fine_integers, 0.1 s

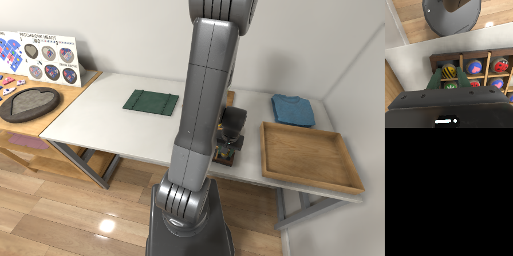R 285 -193 864, 0 0 -100, 41 91 0, 38. Base. Camera -92 -8 1512, 63 -6 -77, -10 -100 0
28483,-19294,86358,-6591,-30715,-40,3786,0,0,0

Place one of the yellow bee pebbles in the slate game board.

28446,-19250,86114,-6589,-30708,-50,5286,-13,-6,2
